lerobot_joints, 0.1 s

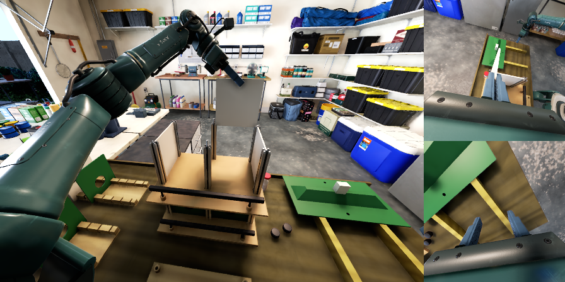R joints 98 63 -108 68 -83 81 16, 503 -497 155, 0 0 -100, -20 -98 0, 57. L joints 112 24 -80 44 -51 87 -48, 605 107 502, 15 -73 -67, -98 -21 0, 3. Torso joints 489. Base. Head 19 31. Camera 114 30 570, 81 28 -51, 33 -94 0
{"right_j1.pos": 97.5, "right_j2.pos": 63.4, "right_j3.pos": -107.6, "right_j4.pos": 68.5, "right_j5.pos": -82.8, "right_j6.pos": 81.2, "right_j7.pos": 15.5, "right_grip.pos": 52, "left_j1.pos": 111.6, "left_j2.pos": 24.3, "left_j3.pos": -79.8, "left_j4.pos": 44.1, "left_j5.pos": -51.0, "left_j6.pos": 86.7, "left_j7.pos": -47.8, "left_grip.pos": 3, "t1.pos": 488.7, "forward.pos": 0.0, "left.pos": 0.0, "turn_left.pos": 0.0, "pan.pos": 19.3, "tilt.pos": 30.6}

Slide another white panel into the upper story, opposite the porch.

{"right_j1.pos": 97.5, "right_j2.pos": 63.3, "right_j3.pos": -107.6, "right_j4.pos": 68.4, "right_j5.pos": -82.8, "right_j6.pos": 81.2, "right_j7.pos": 15.5, "right_grip.pos": 52, "left_j1.pos": 110.3, "left_j2.pos": 25.7, "left_j3.pos": -79.9, "left_j4.pos": 46.9, "left_j5.pos": -51.3, "left_j6.pos": 85.1, "left_j7.pos": -47.5, "left_grip.pos": 4, "t1.pos": 488.6, "forward.pos": 0.0, "left.pos": 0.0, "turn_left.pos": 0.0, "pan.pos": 19.3, "tilt.pos": 30.6}
